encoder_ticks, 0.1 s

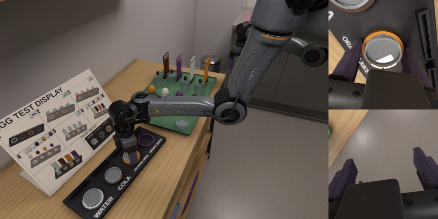R joints 17 -3 -11 80 -1 -97 12, 523 -148 92, 0 0 -100, 0 -100 0, 94. L joints 4 7 53 83 44 -92 -8, 240 619 39, 0 0 -100, 100 -1 0, 67. Torso joints 607. Base. Camera -299 709 680, 71 -32 -63, -44 -89 -4
2241,2009,1925,2959,2039,940,2186,94,2090,2132,2650,2997,2546,998,1961,67,607,0,0,2048

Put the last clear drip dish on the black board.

2240,2009,1925,2959,2039,940,2186,94,2078,2139,2636,3016,2553,976,1968,67,607,0,0,2048
